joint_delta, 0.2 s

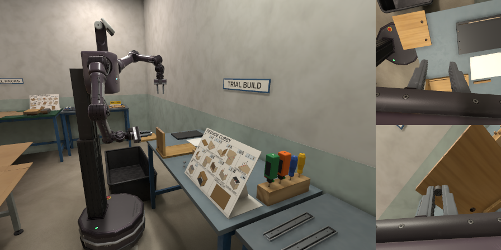R joints 3 35 -95 84 82 7 85, 346 -113 160, 97 25 0, 18 -70 -69, 12. L joints 133 55 -130 112 -79 20 50, 445 287 420, 0 0 -100, 100 0 0, 36. Torso joints 928. Base. Camera 402 -1482 556, 16 96 -24, 99 -16 0

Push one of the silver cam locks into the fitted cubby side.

R428413616335451593565488 L499500499500501499500500 T501 B500500500
